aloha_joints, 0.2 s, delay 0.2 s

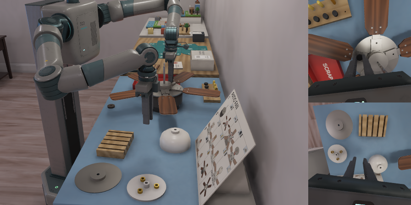R joints 68 55 -59 98 -101 104 -144, 604 -400 198, 0 0 -100, -3 100 0, 28. L joints 101 39 -117 119 -92 69 87, 518 184 139, 0 0 -100, 16 -99 0, 21. Torso joints 714. Base. Camera 994 -1384 771, -31 85 -43, 94 34 -1
[1.767, 0.676, -2.037, 2.074, -1.603, 1.196, 1.526, 0.17, 1.182, 0.968, -1.025, 1.717, -1.761, 1.815, -2.511, 0.22, 0.714, 0.000, 0.000, 0.000]

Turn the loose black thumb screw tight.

[1.775, 0.667, -2.046, 2.072, -1.597, 1.192, 0.443, 0.00, 1.181, 0.969, -1.025, 1.716, -1.761, 1.815, -2.513, 0.22, 0.714, 0.000, 0.000, 0.000]
